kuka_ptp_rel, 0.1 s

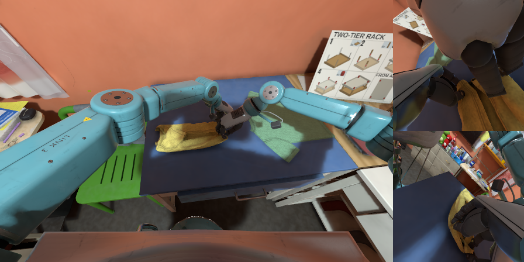R joints 75 42 -83 92 107 -57 -60, 470 -119 837, 0 6 -100, -12 99 6, 0, tips 11 45 122, 22 52 124, 3 56 126. L joints 83 -10 -99 39 96 -46 -22, 561 -108 799, -5 12 -99, -37 92 13, 0, tips 17 -46 121, 23 -58 125, 4 -54 123. Torso joints 270. Base. Head 0 55. Camera 155 0 1314, 57 0 -82, 0 -100 0

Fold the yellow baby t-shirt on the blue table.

R: PTP_REL {A1 0.04, A2 -0.03, A3 -0.02, A4 0.03, A5 -0.04, A6 0.00, A7 0.08}
L: PTP_REL {A1 -0.23, A2 1.55, A3 2.67, A4 2.32, A5 -2.44, A6 -1.00, A7 0.39}
